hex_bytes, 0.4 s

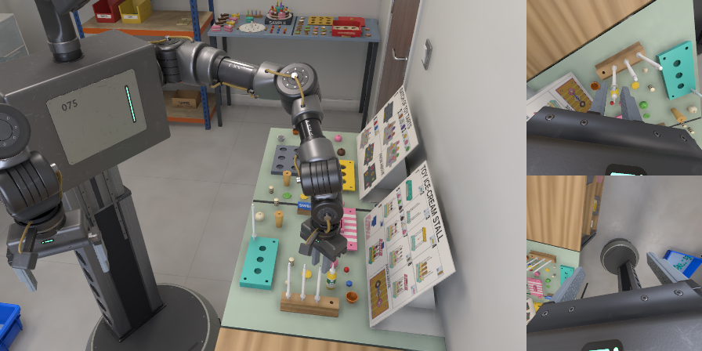R -352 583 468, 0 100 0, -94 0 -33, 110. L 131 838 693, 0 100 0, -65 0 76, 24. Base. Camera 1019, -1 62 78, 100 2 0

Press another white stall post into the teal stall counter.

8008008008008008000008057FCA2E800800800C88800800800
